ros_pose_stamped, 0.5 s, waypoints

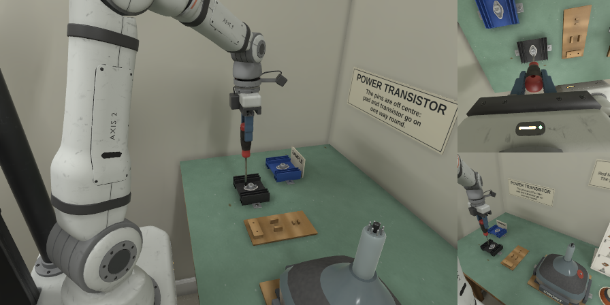R 410 300 960, 0 -1 -100, -8 -100 1, 31. Camera 189 -386 1285, 21 86 -47, 97 -24 -1
pose: {position: {x: 0.4103, y: 0.3001, z: 0.9598}, orientation: {x: 0.999, y: -0.042, z: 0.002, w: 0.007}}
gripper: {position: 0.0310}

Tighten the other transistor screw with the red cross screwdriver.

pose: {position: {x: 0.4103, y: 0.2990, z: 0.9576}, orientation: {x: 0.811, y: -0.585, z: 0.002, w: 0.005}}
gripper: {position: 0.0216}
